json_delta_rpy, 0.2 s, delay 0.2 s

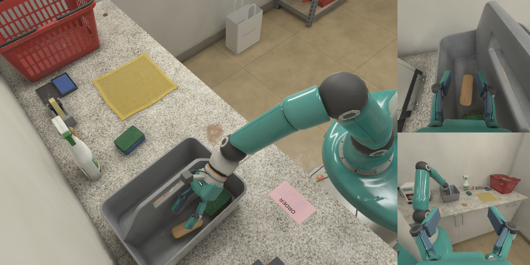R 264 -113 435, 30 95 -12, 95 -30 5, 96. L 238 733 123, -5 82 -57, 98 -7 -19, 53. Camera -56 841 958, 47 -30 -83, -62 -78 -7

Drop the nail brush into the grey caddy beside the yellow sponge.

{"left": {"position": {"x": -14.9, "y": -10.3, "z": 38.1}, "rotation": {"roll": -0.3, "pitch": -0.6, "yaw": 0.4}}}
